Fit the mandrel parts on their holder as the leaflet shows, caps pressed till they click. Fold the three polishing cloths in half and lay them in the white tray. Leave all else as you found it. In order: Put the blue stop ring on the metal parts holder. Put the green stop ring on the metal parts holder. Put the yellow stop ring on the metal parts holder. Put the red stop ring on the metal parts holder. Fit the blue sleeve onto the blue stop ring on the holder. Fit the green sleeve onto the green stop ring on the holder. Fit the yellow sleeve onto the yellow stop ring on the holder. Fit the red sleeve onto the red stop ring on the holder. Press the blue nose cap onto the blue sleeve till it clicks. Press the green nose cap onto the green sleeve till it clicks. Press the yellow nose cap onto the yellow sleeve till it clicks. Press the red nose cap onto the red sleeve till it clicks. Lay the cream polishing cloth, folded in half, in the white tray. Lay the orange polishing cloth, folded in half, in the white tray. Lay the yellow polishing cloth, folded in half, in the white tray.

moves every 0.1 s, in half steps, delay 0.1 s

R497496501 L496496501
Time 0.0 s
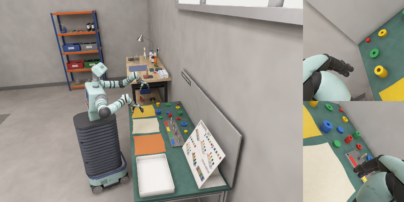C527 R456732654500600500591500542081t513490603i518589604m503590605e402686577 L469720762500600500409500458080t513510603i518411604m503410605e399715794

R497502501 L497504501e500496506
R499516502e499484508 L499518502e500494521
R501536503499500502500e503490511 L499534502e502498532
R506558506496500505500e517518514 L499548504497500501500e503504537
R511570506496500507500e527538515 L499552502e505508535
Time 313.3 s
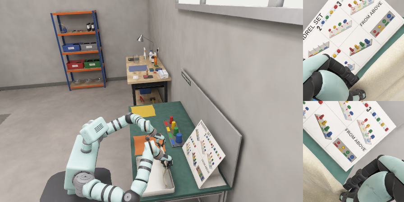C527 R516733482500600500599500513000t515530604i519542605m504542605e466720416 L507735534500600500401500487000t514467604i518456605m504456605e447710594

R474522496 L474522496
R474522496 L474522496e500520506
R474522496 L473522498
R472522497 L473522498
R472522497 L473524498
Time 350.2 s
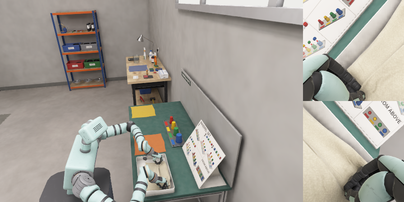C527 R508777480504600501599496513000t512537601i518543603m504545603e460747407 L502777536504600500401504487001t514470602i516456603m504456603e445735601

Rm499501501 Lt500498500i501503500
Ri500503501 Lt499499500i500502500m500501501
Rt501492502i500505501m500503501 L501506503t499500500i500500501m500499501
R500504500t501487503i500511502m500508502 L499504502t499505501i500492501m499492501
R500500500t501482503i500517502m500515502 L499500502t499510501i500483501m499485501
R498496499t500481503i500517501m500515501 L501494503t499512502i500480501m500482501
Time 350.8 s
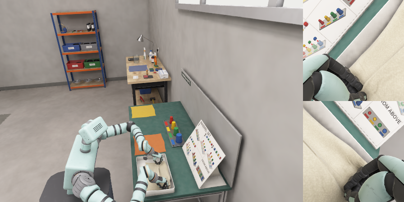C527 R508777481504600500599496513000t512535601i518545604m503547604e460747407 L503777536504600500401504487003t514471603i517457604m504455604e445735601

R496492501501500498500t500480503i500515501m500514501 L501490503501500496500t498514502i500482501m500484501
R489490501501500492500t499481502i500509500m500510500 L501488503501500490500t498512501i500488500
R487490500502500488500t500483501i500502500m500503500 L502490501502500486500t499509500i500497500m500497500
R487492500502500486500t500492500m500499500 L502492501502500486500t500502500i500501500m500501500
R491496501502500488500t500502500 L504496501502500488500t500498500i500503500
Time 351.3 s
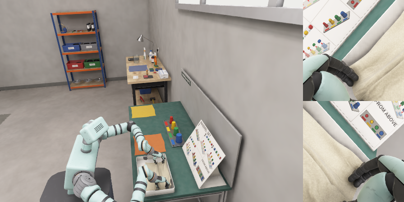C527 R508776481509600501599491513040t513512605i518564605m503565605e459747406 L504776537509600501401510487039t512486604i517435605m503435605e445734601

R493502502501500492500t500507500m500499500 L504502501t501492500
R496504501t501517498i500493499m500497499 L502506501499500496500t501485498i500505499m500503499
R498504499t502525494i500486497m500494498 L497506501t501480495i500509498m500505498
R498506499t500502500i500498500m500499500 L497504501t501486497i500507499m500504499
Rt499492501i500505501m500502501 Lt500495499i500503500
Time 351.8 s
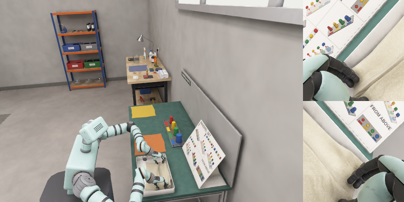C527 R507776481515599502598485513023t513524603i518557604m503561604e458748405 L505776537516599502402516487022t513475603i517441604m503439604e445736602

Lt500503502i500499501m500501501
R497498501t499487502 Lt500505502
Rt499488502i500502500
Rt500488502 L498500499t500503501i500499500m500501500
R496504499t500487502 L500502500t499503501
Rt500487501 L500506500t499504501
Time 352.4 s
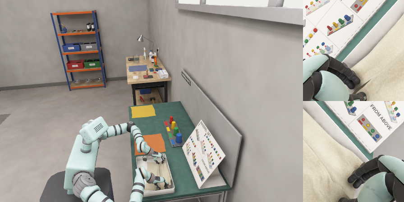C527 R507776481515599502598485513029t513521604i518562605m503563605e458748405 L505777537516599502402516487016t513472603i517443605m503442605e445736602

R497506501500500500500t499486501
R497506501t499485501 Li500499500
Rt499485501
Rt500484501 L499506502
hold
Rt500483501
Rt499483501 Lt500505502
Rt499482501
Rt499482501
R490508499t499481501 L492506499
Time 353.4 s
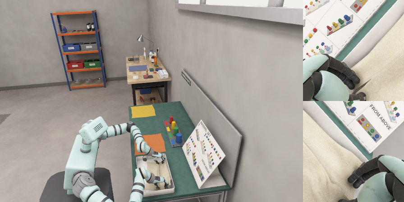C527 R507776481515599502598485513032t513519604i518563605m503563605e458748405 L505777537516599502402516487017t513472603i518442605m504442605e445736602

R484508499t499481500 L480506498
R480508498 L472506497
R478508497t500481500 L470506496
R476508496 L468506494t499509502
R476508496t500482500 L468506494501500503500
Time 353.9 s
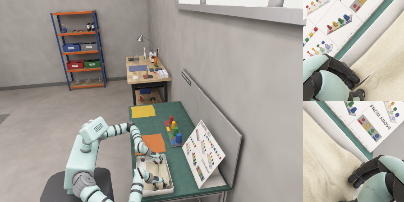C527 R504776480515599502598485513034t513517605i518563605m503563605e458748404 L501777536516599502402517487011t514466602i518442605m504442605e444737603

R478508497 L470508496
R478506497t499479499 L470508496
R482506498 L476508496m500502500
hold
Rt499481499
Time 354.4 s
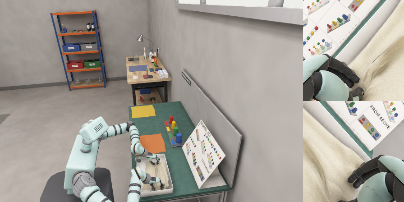C527 R500776480515599502598484513034t513516604i518563605m503563605e457748403 L495778536517599502402517487012t514464601i518441605m503439605e443737604

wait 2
R494506500
Rt500484500
Rt500485500
Rt500487500
Rt500488500
hold
Rt500489500
Rt500490500
R496506501t500491501
Rt500492501
Rt501493501
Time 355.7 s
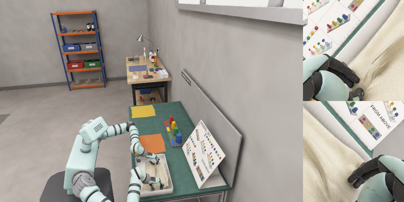C527 R499776480515599502598485513035t513515603i518563605m503563605e457748403 L494777535516599502402516487012t514465601i518441605m503439605e443737604

R496504501t501484500i500508500m500508500 L494506498t499513504i500499501m500502500
R497500501t501477499i500513500m500513500 L496502499t499520504i500493501m500495500
R497496501t501475499 L496496499t499529504i500486501m500488500
R496490501t501477498 L496490501t499531504i500485500m500486500
R496484499t501483497 L496484501499500502500t499532502
R496478501500500500500t500496499i500499500m500499500 L496480499499500504500t499529499
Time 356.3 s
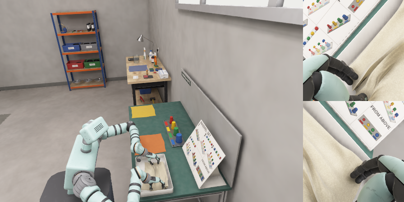C527 R500775480515599502598485513066t513496604i518575605m503575605e457747403 L494776535516599502402516487036t514478604i518429606m503429606e443736604

R496476501499500504500t500517503i500493500m500496500 L498476499499500504500t499519498
R496478501498500506500t500532502i500485499m500492499 L497474501500500506500t500502500
R495478503499500508500t499507501i500502500m500502500 L497474501499500508500t500494501
R495476503499500508500t499499499m500504500 L496474499498500508500t500492501
R496478501498500506500 L496476499498500508500
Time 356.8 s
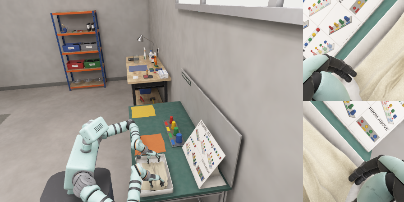C527 R499770480511599501599489513044t513512605i518566605m503570605e458743403 L494770535510599502401510487065t513502604i518425606m503425605e444731603

R496482501498500506500 L497480501499500508500
R497484501500500506500t500499500 L497482501500500506500
R497488501 L498486499
R497492501499500502500 L498492499499500502500
R497494501
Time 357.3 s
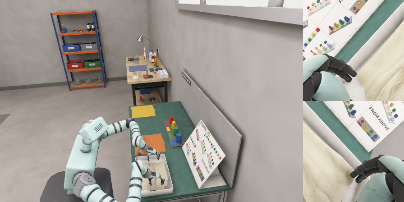C527 R498766480506600501599494513060t512503604i518575605m503575605e460739404 L494766535505600501401505487060t513498605i518425606m503425605e444727603

L497496501
hold
hold
hold
R496500501t500505500i500495500m500495500 L498502499t500496500i500505500m500506500
R493504502t501509500m500497500 L500504500t500490500i500510500m500510500
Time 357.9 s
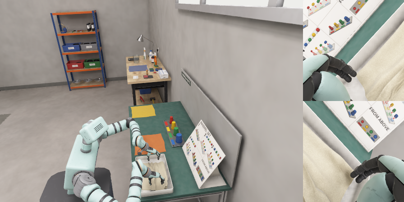C527 R498765480505600500599495513060t512503604i518575605m503575605e460739405 L494765535504600501401504487060t513497605i518425606m503425605e444727603

R491508503499500502500t500503500i500498500m500498500 L504508501499500502500t500489500i500510500m500505500
R489508503t500506500i500496500m500498500 L506510502t500496500i500504500m500505500
R486510504499500502500t500499500i500499500 L506512500499500502500t500497500i500503500m500503500
R484512505501500504500 L506514500i500503500m500502500
R484514505t500498500i500501500 L506514500499500502500t501487498i500510499m500505499
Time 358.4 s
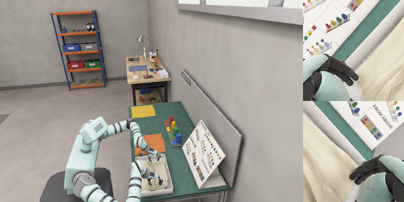C527 R496768481503600500599497513048t513510604i518570605m503571605e460740405 L495769535502600500401502487041t513488605i518434606m503434606e445729603

R484514505499500502500 L506514502499500502500t500500499i500501500m500501500
R486514504499500502500 L504516501t500500499i500498500
R491516503 L502516501t499504500
R493516502499500502500 L500514500500500500500
R496514501 L498512499
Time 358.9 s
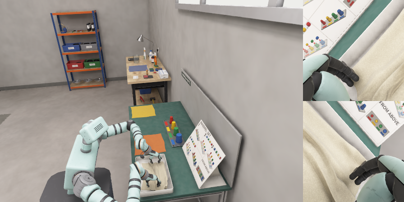C527 R493773482501600500599499513050t513508604i518570605m503571605e460742405 L497774535501600500401501487037t513486604i518436605m503436606e445732602

R498508499 L498508499
R498504499 L497504501
R497502501 L497500501
hold
hold
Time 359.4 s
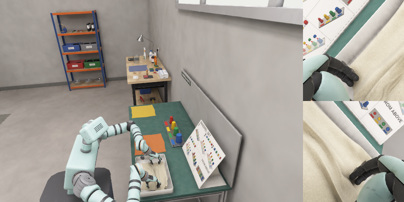C527 R492776482501600500599499513050t513508604i518570605m503571605e459744405 L497776535501600500401501487037t512486604i518436605m503436606e445734602

hold
R498498499 L498498499
R498502499 L498502499
R498506499 L498504499
R497506501 L497504501
R497506501 L497504501
L498506499
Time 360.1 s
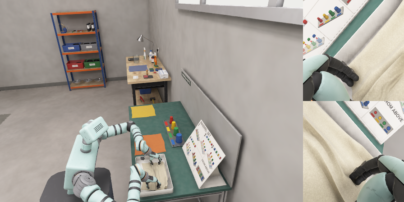C527 R492777482501600500599499513050t513508604i518570605m503571605e459745405 L497777535501600500401501487038t512486604i518435605m503436605e445735602

L498510499t500500501
hold
Lt501501501
Rt500499500
hold
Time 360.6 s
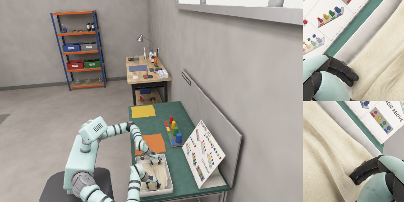C527 R492777482501600500599499513050t513508604i518571605m503571605e459745405 L497777535501600500401501487037t512485604i517435605m503435605e445735602

Rt500499501 Lm501500500
Li501501500
Rt500493501i500506500m501505501 L497510501t501508501i501495500m501494500
Rt500486500i500511500m501513501 L496508501t501515500i501487499m500487499
Rt500479497i500511500m501519499 L494506500t501524499i500479499m500479499
Rt501477496i500509500m500519499 L492506499t501533495i500474496m500474497
R494504500t501476494i500506500m500515498 L488508498t501536492i500483497m500476497
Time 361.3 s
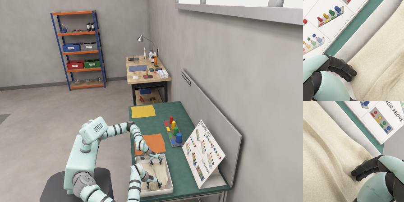C527 R493777482500600500599500513067t512502605i518581606m504582605e459745405 L497777536501600500401501487056t513489605i518420605m504420605e445735602

Rt501484494m500513499 L486508498t501532490i500495499m500491499
R500502500t500498499m500511498 L492502499i499503502m500502502
R500502500t500507503m500506499 L496502499t501505497m500506502
R500504500t499510504i500499500m499503499 L494504498t499490505i499504502m500507502
Rm499501500 L492506499t499486507i500504501m500508502
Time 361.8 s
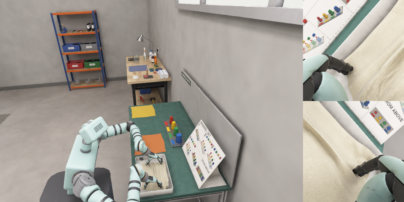C527 R492777482501600500599499513081t513487602i518587605m504592604e459745405 L495777535502600500401502487080t514523597i518410604m504406604e444735602

R500504500t500507502i500498500m499500500 L492506499t499488506i500505502m500509503
R500506500t500507502m499498500 L492508499t500493503m500510503
Rt500507503m499497501 L492508499t499491503i500506502m500507502
Rt500508503i500498501m499496501 L492510499t499486503i500509502m500508501
Rt500509502m498495501 L494510500t499480504i500513503m500509501
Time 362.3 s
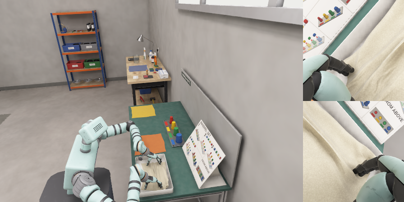C527 R492777482501600500599499513081t513489603i518586605m504592604e459745405 L494777535502600500401502487080t514511603i518414605m503409605e444735603

Rt500507502i500494501m499496501 L494510500t499480504i500512502m500509501
Rt500518504i500486502m499491502 L494510500m500509501
Rt501531504i500477501m500485502 Lt499492502i500504500m500505501
Rt501523503i500484501m500488501 L499510502t500502500i500497499m500501500
Rt501516502i500490500m500492500
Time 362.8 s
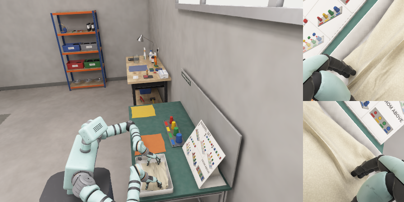C527 R492777482501600500599499513070t512498606i518576606m503585605e459745405 L492777535501600500401501487076t513505605i518420606m503413605e444735603

Rt501505501i500499500m500498500
Rt500496499i500504499m500502500 Lt499501500i500498499m500501500
Rt501499499i500503499m500501500 Lt499498501i500500499m500502501
R500508500t501510501i500496500m500498501 L499508502t500487503i500507501m500506501
R499504502t501524500i500486499m500493500 L497504501t500474502i500515501m500510501
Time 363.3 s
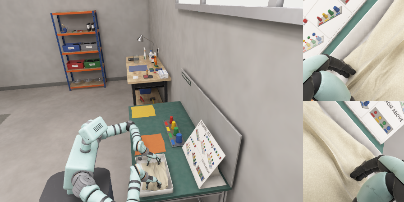C527 R492777482501600500599499513067t512498605i518575606m504580605e459745405 L493777535501600500401501487077t513506605i518420606m503414605e444735603

R497500501t502537497i499478498m500488500 L497498501t501462500i499523500m500514500
R500496500t502536496i499481497m500488499 L499494502
R502490501t503533492i500486496m500489498 L502490501t501471495i500515498m500509499
R502484501t503524490i500483495m500481497 L502484501t502472487i500517494m500517498
R500480500t501506496i500491498m500486498 L502480501t502479489i500521493m500524497
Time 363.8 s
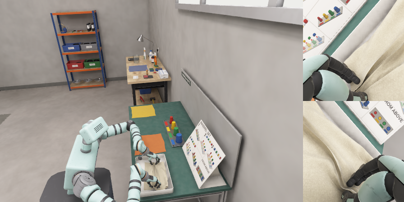C527 R493776482500600500599500513011t514535601i517551602m504566604e459744405 L493776535501600500401501487019t514469604i517444605m503429605e444734603

R502482501t499495502i500497501m500492500 L506484502t500495496i500512497m500518498
R508488501t499494502i500498501m500498501 L512492502t498525506i501486503m500497501
R512494502t499493503i500500501 L516496503t499531506i500479502m500485502
R510498501m500499501 L511498504t499529504i500477502m500483502
Rt500496502i500501501 Li500487500m500489501
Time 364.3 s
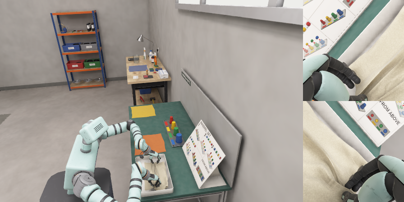C527 R495773482501600500599499513008t513530602i517547603m504555604e460742406 L496773535501600500401501487030t513480604i518438605m503437605e445732602

Rt500492502i500510502m500503501
R496496501t500487501i500515501m500509501 Lt500503500m500498500
R497498501t500483501i500519501m500514501
R500502500t500483500i500518500m500515500 L498502499
R498504499 L498506499
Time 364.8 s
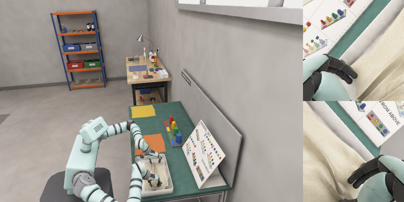C527 R495773482501600500599499513037t513515605i517564605m504565605e460742406 L496773535501600500401501487050t513492604i518430605m503430605e445732602

R497506501 L497506501
R497506501 L497506501
R497504501 L498506499
R497504501 L498504499
R498504499 L498504499
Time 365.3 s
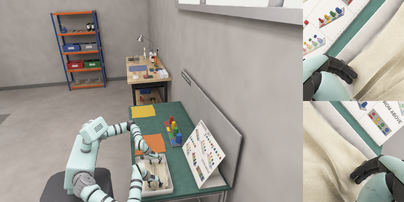C527 R496775482501600500599499513054t513506604i517573605m504572605e460743406 L496776535501600500401501487050t513492604i518430605m503430605e445734602

R498504499 L497504501
L497502501
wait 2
Rt500503500i500498500m500498500 Lt500497500i500502500m500502500
Rt500508500i500492500m500493500 L498500499t500492500i500508500m500507500
Rt500513500i500488500m500488500 L498502499t500487500i500513500m500512500
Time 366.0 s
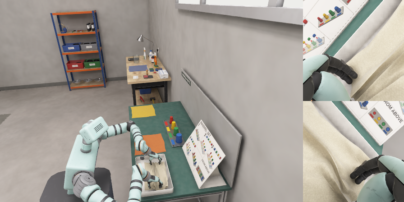C527 R496776482501600500599499513054t513507604i517573605m504572605e460744406 L496777535501600500401501487049t513492604i518430605m503430605e444735602

Rt500512500i500488500m500488500 L498504499t500488500i500512500m500512500
Rt500511500i500488500m500488500 L497506501t500489500i500510500m500512500
Rt500502500i500499500m500499500 Lt500501500i500505500m500506500
Rt500509498i500493499m500497499 Li500503500m500506499
Rt500501500i500497500m500497500 Lt501487497i500506498m500505498
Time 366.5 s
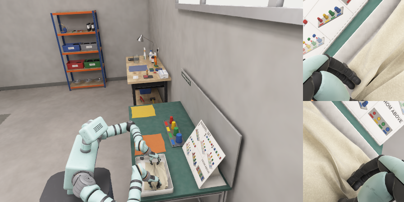C527 R495776482501600500599499513024t513521605i517557605m504557605e460744406 L496777535501600500401501487029t512485605i518445605m503442606e445735602

Rt500503500i500496500 Lt502474493i499513495m500508497
R497498501m500500501 Lt504463487i499519492m501511496
R499500502t501515496i500490497m500496498 L499504502
R500502500t503527489i500482493m500492496 Lt503476490i500512496m500507498
R498504499t503526488i499483493m500490496 Lt503480492
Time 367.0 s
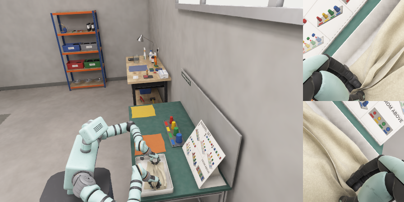C527 R495777482501600500599499513015t513526604i517553605m504555605e460745406 L496777535501600500401501487003t513469601i517456601m504452602e444735602

R498504499t502516493i499490496m500494498 L500504500t502483494i499509497
R500504500t501510496i499493498m500497500 Lt501487496i496506498m500503500
R500504500t501506498i501495499m500499500 Lt501492498i496504500
Rt500502500i501497500m500500501 Lt501496499i498503500m500501501
R500504500t500500501i500498500 Lt501498500i499502500
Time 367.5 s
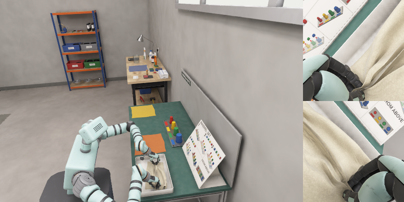C527 R495777482501600500599499513002t513534602i517548604m503550603e459745406 L496777535501600500401501487002t512469602i518456603m503453603e445735602

R499506502t500498501i500499500m500500501 Lt501499500i500501500
Ri500500501 Lt501500501i500500501m500501501
Rt500497501i500501501m500501501 Lt501501501i500499501
L497504501
R498504499t499497502
Ri500502501
Rt499497501
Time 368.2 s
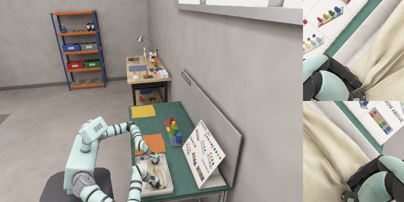C527 R495777482501600500599499513004t514532603i517547604m503550604e459745406 L496777535501600500401501487003t512470603i518455605m503453605e445735602

Lt500502501
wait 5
Rt499498501i500501500m500500501 Lt500501500
Rt500503499i500498499m500499500 Lt501496499i500504499m501502499
Rt500508497i500494498m500497499 L497504501t501491497i500508497m501504498
R497502501t501512496i500491497m500496499 L497502501t502486495i499510496m501506497
Rt501512496 Li499510496
Lm500505498
hold
Rm500496499 L497500501m500505498
hold
Li499510496m500506498
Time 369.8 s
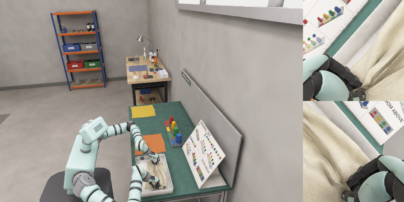C527 R495777482501600500599499513002t514533603i518547605m503549605e459745406 L496777535501600500401501487001t513469603i518456605m504454605e445735602

Rt501512495
hold
R500500500 L498498499t501486495
R500494500 L498494499i499511496
R500486500 L497486501
R500480500m500496498 L496478501
R497474501i499491497 L496472499500500500500m500506497
